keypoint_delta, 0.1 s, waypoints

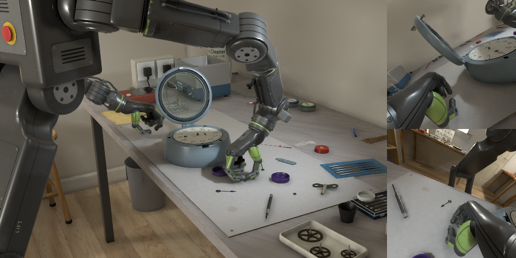R 110 555 1157, 3 97 -26, -96 -5 -28, 1, tips 17 35 107, 18 59 108, 6 43 75, -10 40 66, -22 39 60. L -151 529 1493, 36 93 -8, -88 31 -37, 3, tips 17 -34 107, 18 -60 107, 6 -43 74, -10 -40 66, -21 -39 59. Base. Camera 554, -1 33 94, 100 4 0

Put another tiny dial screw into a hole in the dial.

R499501500504501503496500500t500500500i500499500m500500500r500500500l500500500 L500500499496502500504499504t500500500i500500500m500500500r500500499l500500500 B500500500
